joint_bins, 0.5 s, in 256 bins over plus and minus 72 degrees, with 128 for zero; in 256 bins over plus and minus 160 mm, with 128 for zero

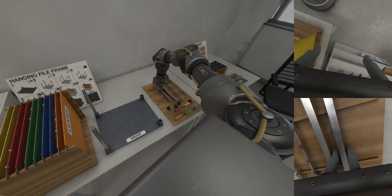R joints 84 41 -118 43 -64 19 105, 587 -552 19, 0 0 -100, 13 99 0, 24. L joints -25 127 27 120 -69 27 142, 408 442 302, 0 0 -100, 0 100 0, 110. Torso joints 703. Base. Head -38 47. Camera 113 -49 641, 54 -42 -73, -62 -79 0

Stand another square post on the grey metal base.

133 131 129 133 124 126 129 0 128 128 128 128 128 128 128 255 128 128 128 128 128 128
